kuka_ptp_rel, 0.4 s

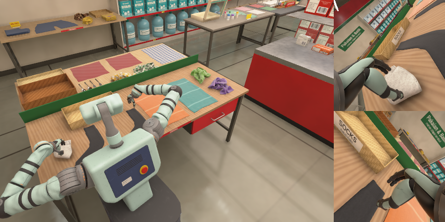R joints 98 94 -85 105 -119 55 -151, 602 -370 848, 0 0 -100, 100 0 0, 50, tips 13 8 105, 17 71 105, 4 71 106. L joints 42 71 -20 129 77 -69 46, 520 201 824, 16 -10 -98, -82 54 -19, 60, tips 13 -3 104, 18 -75 105, 3 -76 105. Torso joints 112. Base. Camera -524 226 1814, 59 -50 -64, -65 -76 0

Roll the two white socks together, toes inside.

R: GRIP(50.4)
L: PTP_REL {A1 -4.97, A2 -2.74, A3 -0.29, A4 -1.13, A5 -5.11, A6 5.00, A7 -5.40}
L: GRIP(60.3)
